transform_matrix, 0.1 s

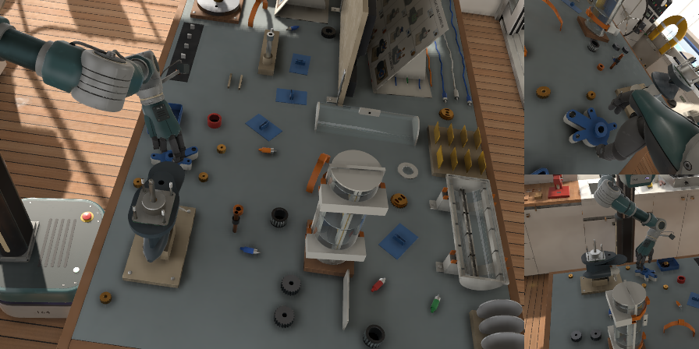R 478 -99 75, 1 -2 -100, 50 -86 2, 67, tips 15 6 124, 24 88 126, 6 88 125, -10 41 66, -22 39 60. Camera 596 -1042 1163, 9 62 -78, 100 -3 9
matrix: 0.865 0.503 0.006 0.478 0.503 -0.864 -0.019 -0.099 -0.004 0.020 -1.000 0.075; gripper: 0.067; thumb: 0.015 0.006 0.124; index: 0.024 0.088 0.126; middle: 0.006 0.088 0.125; ring: -0.010 0.041 0.066; little: -0.022 0.039 0.060

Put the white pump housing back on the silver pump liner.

matrix: 0.863 0.506 0.006 0.478 0.506 -0.862 -0.018 -0.098 -0.004 0.019 -1.000 0.070; thumb: 0.015 0.005 0.124; little: -0.021 0.039 0.059
